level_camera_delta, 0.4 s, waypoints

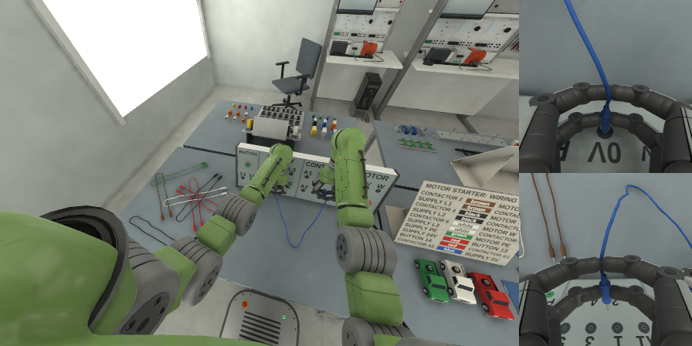R 260 593 371, -4 98 -17, -97 0 25, 0, tips 18 -11 129, 18 4 130, -18 11 132, -18 -11 133. L 80 728 483, -1 100 -4, -98 0 22, 0, tips 19 10 128, 18 -1 129, -18 -10 132, -18 12 133. Base. Head 14 50. Camera 1650, 0 77 64, 100 0 0

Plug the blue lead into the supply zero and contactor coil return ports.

R500500501500500500500t500507496i500487491m500480488r500521487 L503503511500500500500t500495497i500511492m500521488r500478487 B500500500
